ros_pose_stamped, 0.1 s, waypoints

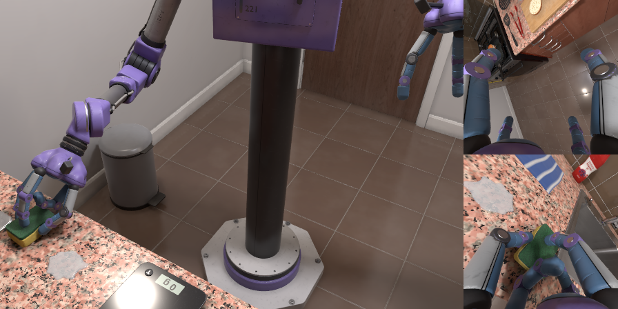R 684 -450 25, 77 -25 -59, -30 -95 0, 52, tips 0 -35 180, 24 0 181, 0 37 181, 26 0 113. L 475 416 388, 55 20 -81, 1 -97 -24, 195, tips 0 110 179, 110 0 179, 0 -110 179, -110 0 179. Camera 1308 165 842, -75 -17 -63, -23 97 0
right_pose: {position: {x: 0.6837, y: -0.4500, z: 0.0251}, orientation: {x: 0.881, y: -0.137, z: 0.448, w: 0.070}}
right_gripper: {position: 0.0522}
right_thumb: {thumb_x: 0.0000, thumb_y: -0.0347, thumb_z: 0.1799}
right_index: {index_x: 0.0239, index_y: -0.0001, index_z: 0.1807}
right_middle: {middle_x: -0.0002, middle_y: 0.0371, middle_z: 0.1806}
right_ring: {ring_x: 0.0257, ring_y: 0.0000, ring_z: 0.1134}
left_pose: {position: {x: 0.4751, y: 0.4163, z: 0.3879}, orientation: {x: -0.950, y: 0.029, z: -0.288, w: 0.116}}
left_gripper: {position: 0.1954}
left_thumb: {thumb_x: 0.0000, thumb_y: 0.1098, thumb_z: 0.1788}
left_index: {index_x: 0.1099, index_y: 0.0000, index_z: 0.1788}
left_middle: {middle_x: 0.0000, middle_y: -0.1099, middle_z: 0.1788}
left_ring: {ring_x: -0.1099, ring_y: 0.0000, ring_z: 0.1788}

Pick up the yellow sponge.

right_pose: {position: {x: 0.6833, y: -0.4498, z: 0.0251}, orientation: {x: 0.881, y: -0.135, z: 0.448, w: 0.070}}
right_gripper: {position: 0.0381}
right_thumb: {thumb_x: 0.0000, thumb_y: -0.0329, thumb_z: 0.1789}
right_index: {index_x: 0.0195, index_y: 0.0000, index_z: 0.1791}
right_middle: {middle_x: 0.0000, middle_y: 0.0330, middle_z: 0.1793}
right_ring: {ring_x: 0.0261, ring_y: 0.0000, ring_z: 0.1148}
left_pose: {position: {x: 0.4750, y: 0.4162, z: 0.3879}, orientation: {x: -0.950, y: 0.029, z: -0.288, w: 0.116}}
